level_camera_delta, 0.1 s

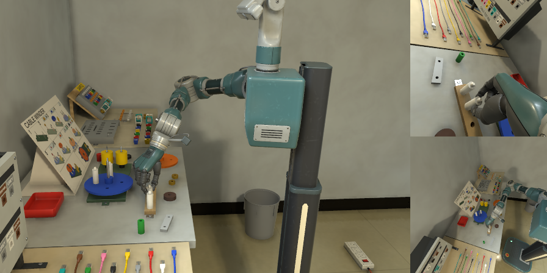R -169 575 1128, 0 100 -1, -64 0 -77, 5, tips 15 34 124, 15 63 125, 7 44 72, -10 40 63, -21 40 57. Base. Camera 1456, 1 32 95, 100 -3 0

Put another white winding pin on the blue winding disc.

R499489500500500500495t501513496i502487496m500500497r500500497l500500498 B500500500
